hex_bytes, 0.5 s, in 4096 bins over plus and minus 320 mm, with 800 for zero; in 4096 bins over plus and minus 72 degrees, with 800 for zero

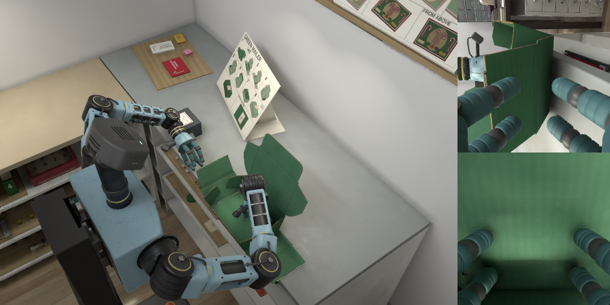R 71 1375 940, 7 100 5, -55 0 83, 64, tips 19 -40 131, 19 40 131, -19 40 131, -19 -40 131. L -150 1302 1154, 52 36 -78, -20 93 30, 24, tips 18 22 130, 19 -18 129, -19 -18 129, -19 20 130. Base. Camera 1394, -2 73 68, 100 2 0

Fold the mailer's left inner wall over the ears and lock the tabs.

80080080080080080058780080080080080080080080080080080080080184782B800800800B20800800800800800800800800800800800800800800800
